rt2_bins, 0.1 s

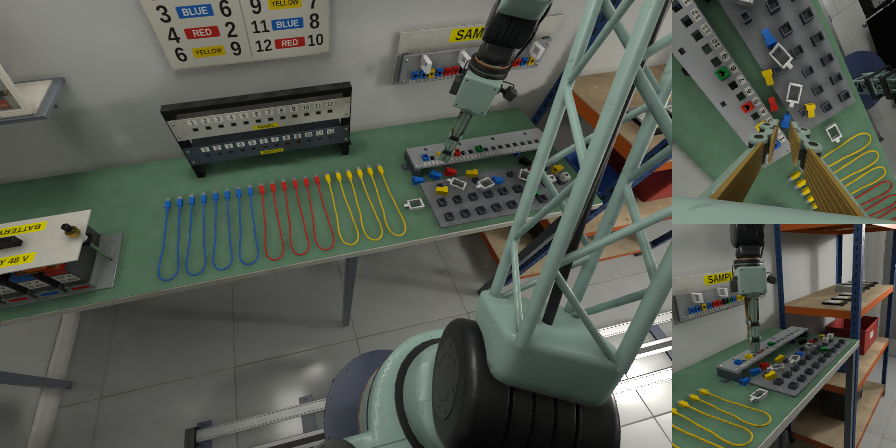R 623 -269 954, -4 10 -99, -76 64 9, 22. Base. Camera 48 195 1579, 53 -12 -84, -22 -98 0

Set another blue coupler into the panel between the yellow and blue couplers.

0 126 130 125 118 133 123 224 128 128 128
